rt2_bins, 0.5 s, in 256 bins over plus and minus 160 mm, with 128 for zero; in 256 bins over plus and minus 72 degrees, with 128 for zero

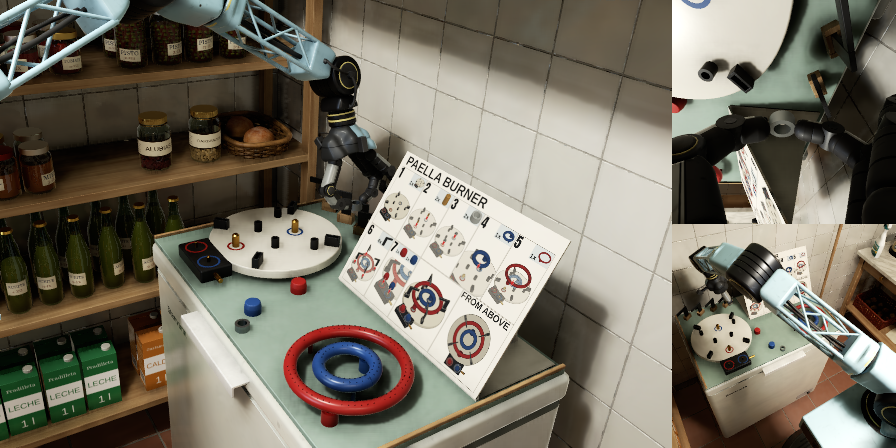R 916 161 980, 8 -29 -95, 100 7 6, 24, tips 0 -26 158, 30 111 168, 0 21 160, -30 111 167. Base. Camera 119 -906 1623, 51 73 -46, 83 -55 5

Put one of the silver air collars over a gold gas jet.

0 67 187 119 128 128 123 240 128 128 128 128 128 128 128 128 128 128 128 128 128 128 128
